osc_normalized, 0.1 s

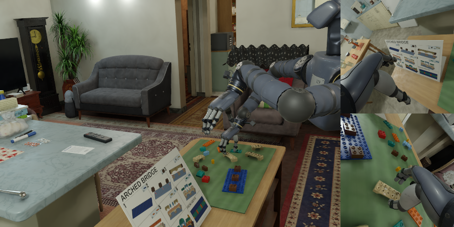R 431 -393 56, 4 3 -100, 89 46 5, 51, tips 15 14 124, 23 80 125, 6 79 125, -10 40 66, -22 39 60. L 532 162 395, 0 0 -100, -91 -42 0, 96, tips 15 12 123, 21 -106 124, 4 -106 125, -13 -107 122, -28 -104 102. Base. Camera 628 1285 792, 7 -96 -29, -100 -5 -6

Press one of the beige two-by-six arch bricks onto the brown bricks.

[-0.007, 0.000, -0.032, -0.012, -0.001, 0.017, 0.12, 0.000, 0.000, 0.000, 0.000, 0.000, 0.000, 0.000, -0.011, 0.000, 0.000, 0.000, 0.000, 0.000, 0.000, 0.000, 0.000, 0.000, 0.000, 0.000, 0.000, 0.000, -1.00, 0.000, 0.000, 0.000, 0.000, 0.000, 0.000, 0.000, 0.000, 0.000, 0.000, 0.000, 0.000, 0.000, 0.000, 0.000, 0.000, 0.000, 0.000]
